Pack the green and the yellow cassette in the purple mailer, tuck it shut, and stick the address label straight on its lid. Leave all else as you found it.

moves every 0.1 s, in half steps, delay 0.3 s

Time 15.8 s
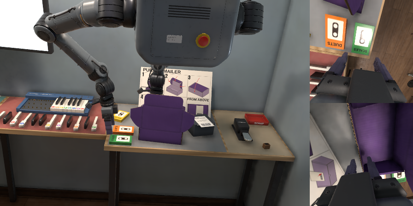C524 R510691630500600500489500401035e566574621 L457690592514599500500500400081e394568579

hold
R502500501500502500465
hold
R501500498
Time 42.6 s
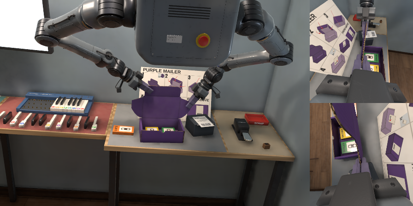C524 R553671631447585495491500600006e642581592 L504650625580556520508522403007e394573575

L501508489548500505500
L502510492548500505500
L502510492548500505500
L502512492548500505500
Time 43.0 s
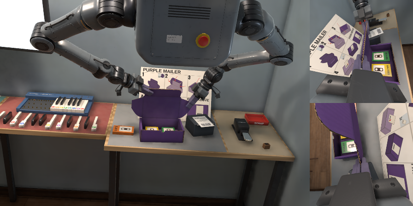C524 R553671631448585496491499600006e642581592 L504651623579548538507555417007e392576568

L503512495548500505500
L503512495547500504500
L503512495547500504500e529540496
L502514496548500505500
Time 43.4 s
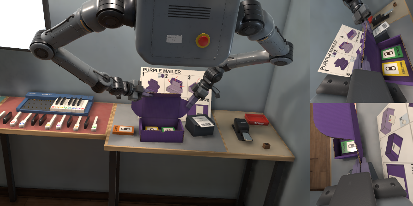C524 R553671631448585496491499600006e642581592 L504653621578533553505581442007e394583563

L503514499548500505500
L503514499547500504500
L503514499547500504500
L502514501547500504500
